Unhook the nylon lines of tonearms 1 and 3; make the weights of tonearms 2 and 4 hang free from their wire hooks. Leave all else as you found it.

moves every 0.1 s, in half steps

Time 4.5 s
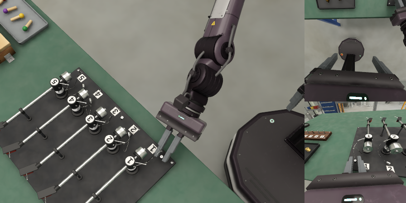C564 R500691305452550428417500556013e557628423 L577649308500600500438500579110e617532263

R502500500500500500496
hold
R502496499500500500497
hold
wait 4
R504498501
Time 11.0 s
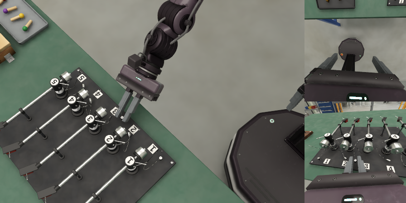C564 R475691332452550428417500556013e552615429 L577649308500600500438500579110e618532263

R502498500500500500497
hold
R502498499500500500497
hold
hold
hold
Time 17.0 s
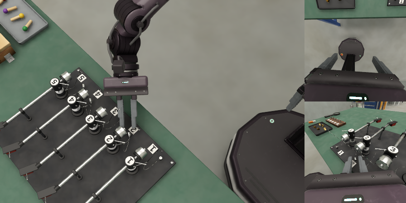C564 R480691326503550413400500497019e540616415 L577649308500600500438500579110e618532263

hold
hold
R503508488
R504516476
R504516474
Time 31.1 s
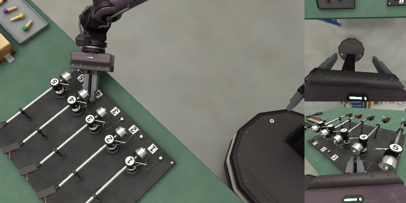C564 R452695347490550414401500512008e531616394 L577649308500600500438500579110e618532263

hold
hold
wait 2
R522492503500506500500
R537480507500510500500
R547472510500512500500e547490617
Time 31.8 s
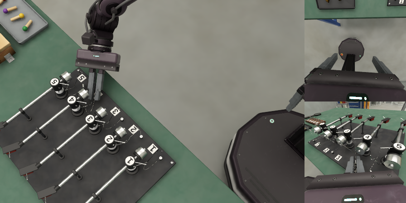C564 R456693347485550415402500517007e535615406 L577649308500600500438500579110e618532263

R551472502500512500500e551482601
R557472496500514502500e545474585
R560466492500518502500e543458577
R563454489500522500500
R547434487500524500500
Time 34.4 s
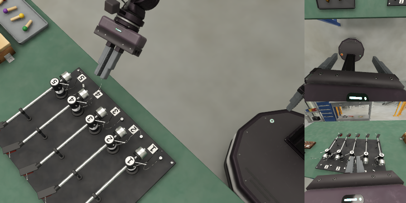C564 R465664348452550428417500556007e547581434 L577649308500600500438500579110e618532263

R516508500500500500500
R523506489
R531512477
R533522475
R531530483
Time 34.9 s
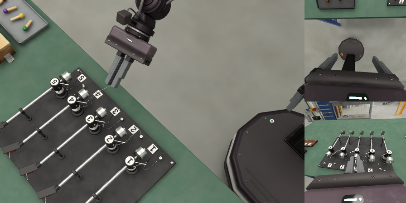C564 R471669343452550428417500556007e547584434 L577649308500600500438500579110e618532263

R526538496
R519544505
R507546512
R496544516
R485542517
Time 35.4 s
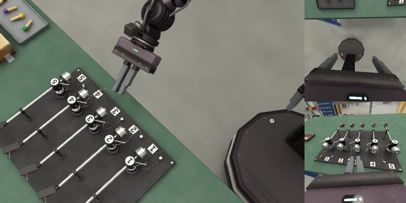C564 R473681346452550428417500556007e549594435 L577649308500600500438500579110e617532263

R476538515
R465532508
R463524501
R468514494
R476506490
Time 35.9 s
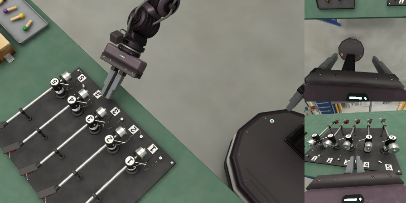C564 R463689346452550428417500556007e549607431 L577649308500600500438500579110e618532263

R487500493
hold
hold
hold
hold
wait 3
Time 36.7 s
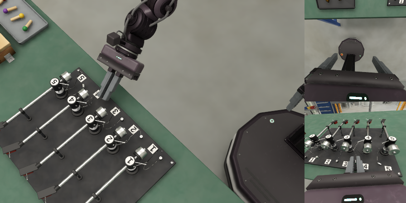C564 R462689346452550428417500556007e549609430 L577649308500600500438500579110e618532263

hold
hold
R504498499500500500517
hold
hold
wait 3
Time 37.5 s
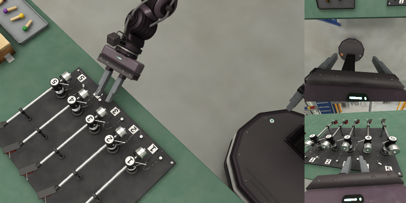C564 R462689346452550428417500556024e549609430 L577649308500600500438500579110e618532263

R503496503
R514494518
R528488538
R540470547
R548454545500500500536
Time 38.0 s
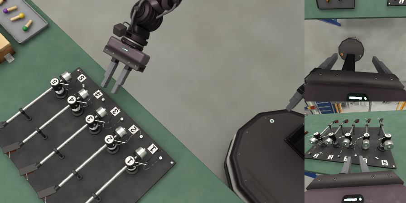C564 R467686353452550428417500556024e550600434 L577649308500600500439500579110e618532263

R553446542
R554446540
R542456531
R526470521
R514484512
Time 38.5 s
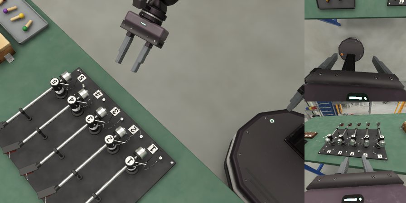C564 R479674362452551429417500556047e546574432 L577649308500600500438500579110e618532263

hold
hold
R502496500
hold
hold
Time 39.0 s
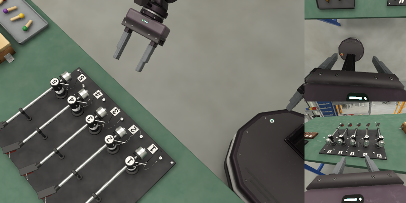C564 R479674363452550428417500556060e546573432 L577649308500600500439500579110e618532263

hold
hold
hold
hold
hold
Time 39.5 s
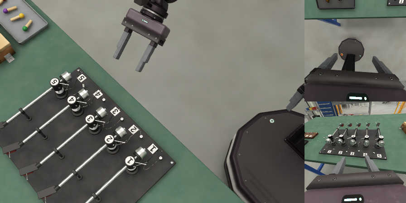C564 R479674363452550428417500556060e546573432 L577649308500600500438500579110e618532263

hold
hold
hold
hold
hold
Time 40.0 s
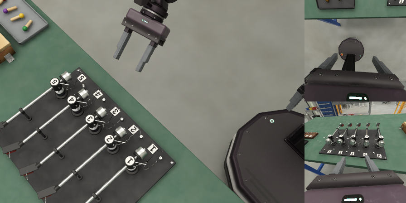C564 R479674363452550428417500556060e546573432 L577649308500600500438500579110e618532263

hold
hold
hold
hold
hold
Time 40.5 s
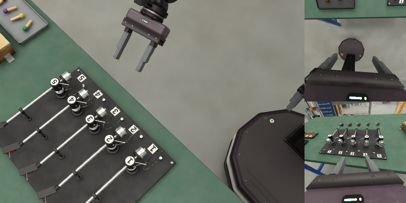C564 R479674363452550428417500556060e546573432 L577649308500600500439500579110e618532263

hold
hold
hold
hold
hold
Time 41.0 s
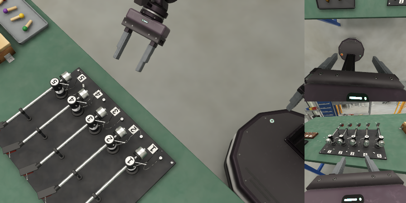C564 R479674363452550428417500556060e546573432 L577649308500600500439500579110e618532263

done
